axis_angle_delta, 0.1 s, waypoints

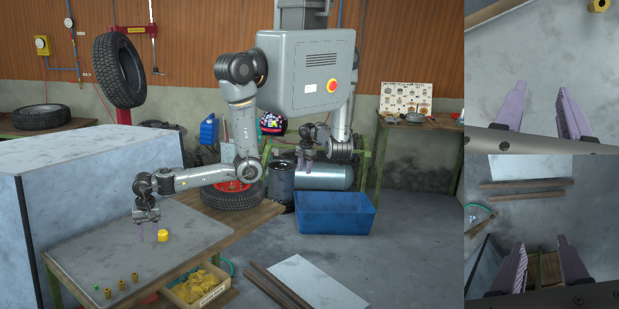R 299 -341 112, 1 0 -100, -98 -18 -1, 40. L 174 531 98, 0 0 -100, 30 95 0, 40. Base. Camera -940 876 837, 79 -50 -35, -54 -84 -1

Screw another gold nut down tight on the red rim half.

right position: 0.0 0.0 0.1
left position: -10.2 7.1 -1.8; rotation: 0.01 0.01 1.00 29.8
base: 0.0 0.0 0.0
